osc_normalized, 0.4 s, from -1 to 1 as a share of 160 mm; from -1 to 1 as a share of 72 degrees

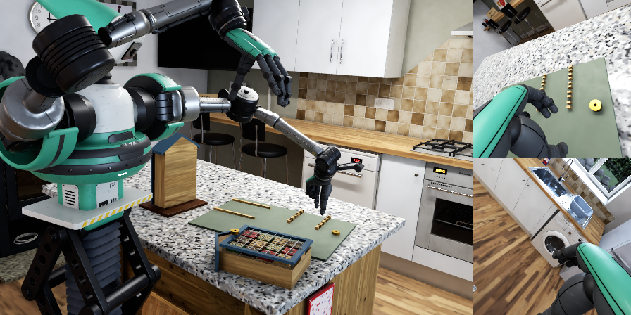R 431 7 526, 0 0 -100, 100 0 0, 96, tips 15 -12 123, 21 106 124, 4 106 125, -13 107 122, -28 104 102. L 433 568 120, -1 0 -100, 44 -90 0, 47, tips 15 -16 124, 24 -78 125, 6 -78 125, -10 -40 66, -22 -39 60. Base. Camera 797 -815 608, -43 87 -23, 89 45 5

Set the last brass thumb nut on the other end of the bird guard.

[0.000, 0.000, 0.000, 0.000, 0.000, 0.000, -1.00, 0.000, 0.000, 0.000, 0.000, 0.000, 0.000, 0.000, 0.000, 0.000, 0.000, 0.000, 0.000, 0.000, 0.000, 0.000, 0.221, 0.337, -0.249, -0.001, 0.000, -0.200, 0.02, 0.000, 0.000, 0.000, 0.000, 0.000, 0.000, 0.000, 0.000, 0.000, 0.000, 0.000, 0.000, 0.000, 0.000, 0.000, 0.000, 0.000, 0.000]
